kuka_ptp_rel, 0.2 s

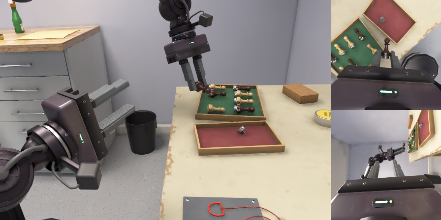R joints 46 15 -67 80 -24 36 -48, 452 219 181, -13 98 16, -2 15 -99, 38. L joints 22 121 -51 119 -34 8 -81, 375 504 108, 36 0 -93, -14 -99 -5, 26. Torso joints 689. Camera 803 -10 350, -67 61 -43, 69 72 -5

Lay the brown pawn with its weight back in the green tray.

L: PTP_REL {A1 0.97, A2 -1.67, A3 -6.20, A4 -2.33, A5 2.04, A6 -7.82, A7 13.80}
L: GRIP(0.0)
